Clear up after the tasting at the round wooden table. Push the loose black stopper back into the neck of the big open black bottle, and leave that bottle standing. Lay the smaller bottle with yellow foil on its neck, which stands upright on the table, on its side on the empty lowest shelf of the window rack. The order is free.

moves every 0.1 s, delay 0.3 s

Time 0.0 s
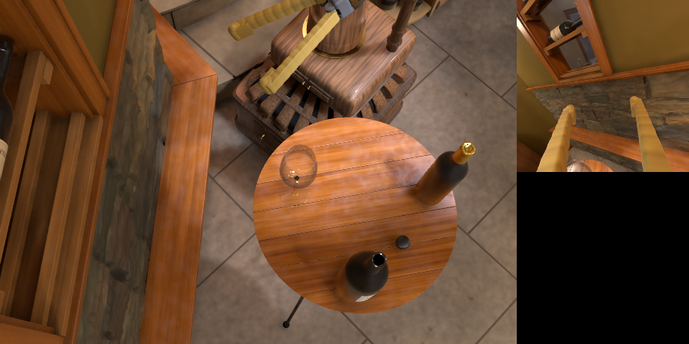C570 R493747400418536455461522589140

hold
R503502498500501498500
R508507494499501495500
R514513488498502492500
R520518484498504488500
R525522481498505485500
R528524479498506483492
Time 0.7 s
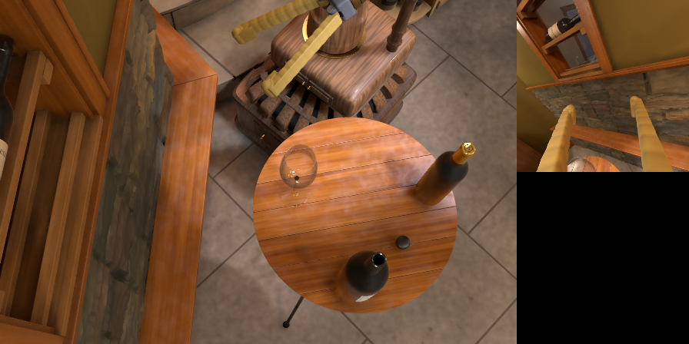C570 R496749398419539456463525590140

R529526477497506482500
R530526477497506482489
R530525478498506482500
R530525477498506482489
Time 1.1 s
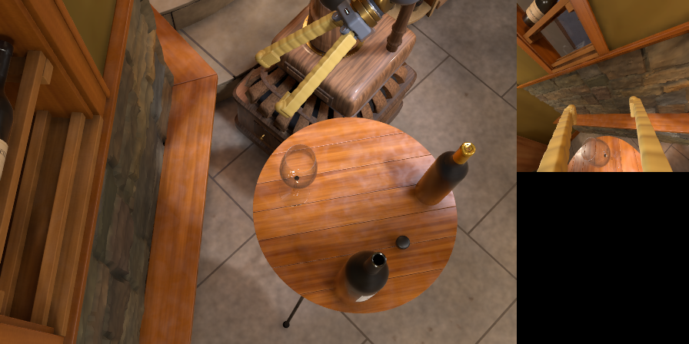C570 R505757391425552460475533591136

R530525477497506482500
R530525477497506482489
R530525478497506482500
R530525478497506482489
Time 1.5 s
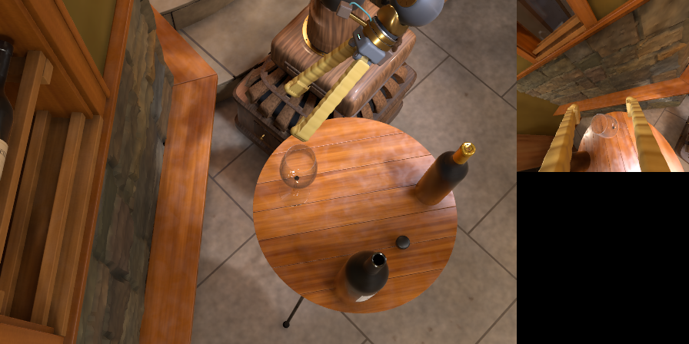C570 R520770380438570465496542591117

R531527478498506482500
R531526478498507482489
R530527478497507482500
R529527478497507482489
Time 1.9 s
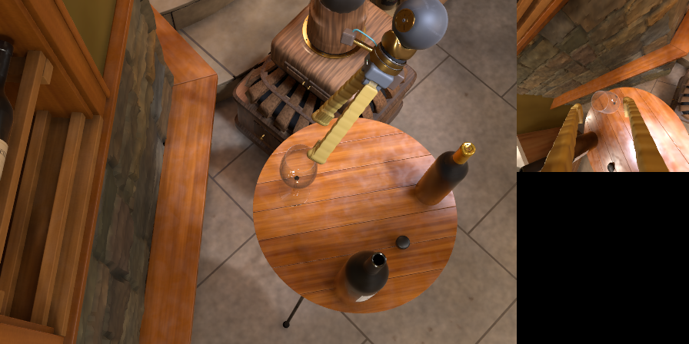C570 R533781371454583467516544588102

R529527478497508482500
R529527479498508482489
R529528480498507483500
R529529480498508483489
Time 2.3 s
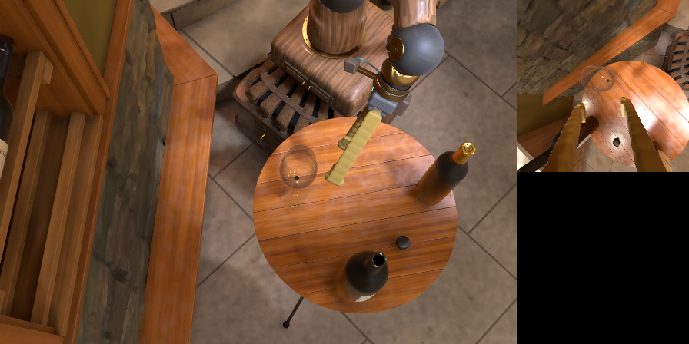C570 R546792361472591469537540584087

R529529480497508483500
R529530480497508483490
R528529481498509483500
R528529481498510483497
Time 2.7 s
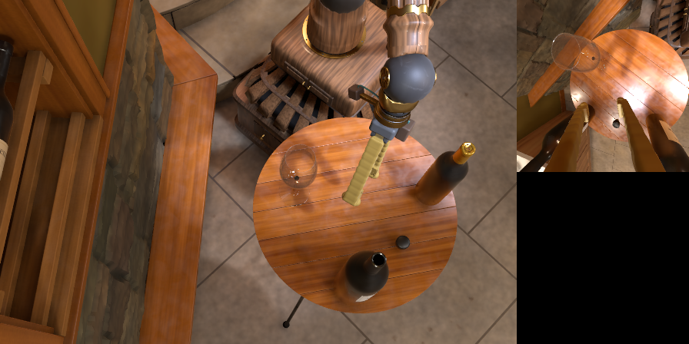C570 R557803353488594469553532578075

R529529480497510483500
R529530480497510484500
R527528481498510485500
R525524483498509487500
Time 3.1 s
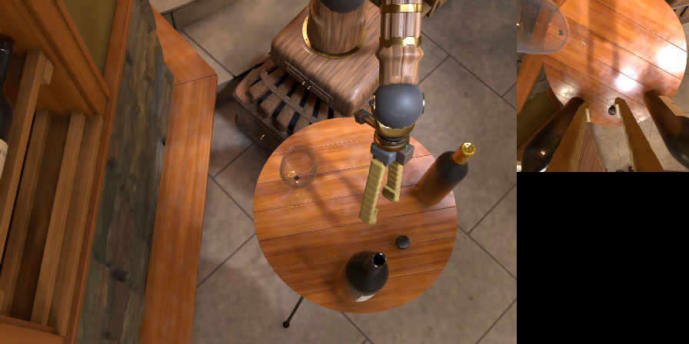C570 R571817344508594467572518567064

R520519486498507490500
R513513491498504493500
R507507496499502496500
R502502499
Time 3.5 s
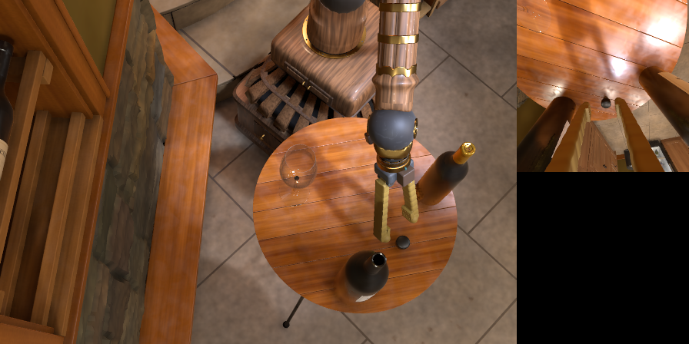C570 R583829336521590462583504556064

hold
hold
hold
hold
